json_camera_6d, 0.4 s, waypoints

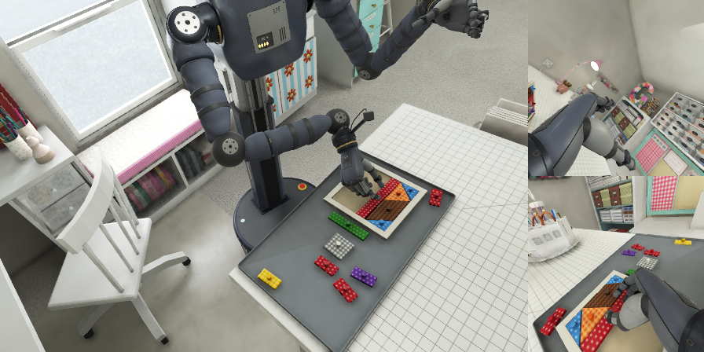R 314 39 917, 75 61 26, -41 73 -55, 16, tips 15 25 125, 15 69 125, 7 44 74, -10 40 66, -21 39 59. L 387 -333 717, -66 59 -47, -68 -20 70, 96, tips 15 12 123, 21 -106 124, 4 -106 125, -13 -107 122, -28 -104 102. Camera 794, -14 -66 -74
{"right": {"position": [0.314, 0.039, 0.917], "rotation": [0.523, -0.307, -0.796, -0.408, 0.729, -0.549], "gripper": 0.016, "thumb": [0.015, 0.025, 0.125], "index": [0.015, 0.069, 0.125], "middle": [0.007, 0.044, 0.074], "ring": [-0.010, 0.040, 0.066], "little": [-0.021, 0.039, 0.059]}, "left": {"position": [0.387, -0.333, 0.717], "rotation": [-0.320, -0.785, -0.531, -0.683, -0.197, 0.703], "gripper": 0.096, "thumb": [0.015, 0.012, 0.123], "index": [0.021, -0.106, 0.124], "middle": [0.004, -0.106, 0.125], "ring": [-0.013, -0.107, 0.122], "little": [-0.028, -0.104, 0.102]}}

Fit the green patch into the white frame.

{"right": {"position": [0.272, 0.056, 0.886], "rotation": [0.690, -0.289, -0.664, -0.270, 0.748, -0.606], "gripper": 0.016, "thumb": [0.015, 0.025, 0.125], "index": [0.014, 0.069, 0.125], "middle": [0.007, 0.044, 0.073], "ring": [-0.010, 0.040, 0.066], "little": [-0.022, 0.039, 0.059]}, "left": {"position": [0.387, -0.333, 0.717], "rotation": [-0.321, -0.784, -0.532, -0.683, -0.198, 0.703], "gripper": 0.096, "thumb": [0.015, 0.012, 0.123], "index": [0.021, -0.106, 0.124], "middle": [0.004, -0.106, 0.125], "ring": [-0.013, -0.107, 0.122], "little": [-0.028, -0.104, 0.102]}}
